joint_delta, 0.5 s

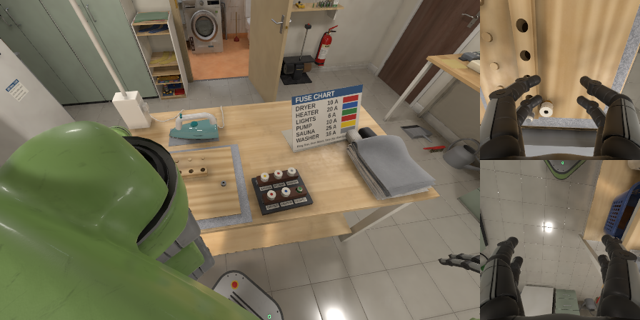R joints 29 -6 83 40 112 158 28, 468 -412 205, 0 1 -100, 58 81 1, 126, tips 18 -74 147, 18 74 147, -18 74 147, -18 -74 147. L joints 76 -6 43 81 105 165 77, 182 583 104, 1 -1 -100, -68 -74 0, 61, tips 19 38 146, 18 -38 147, -18 -38 147, -18 38 147. Torso joints 823. Base. Head 37 53. Camera 92 45 776, 48 37 -80, 60 -80 0

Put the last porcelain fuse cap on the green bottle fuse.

Rr500500500 L591752213526543446947501t500500500i500500500m500500500r500501500 B500500500 E500500
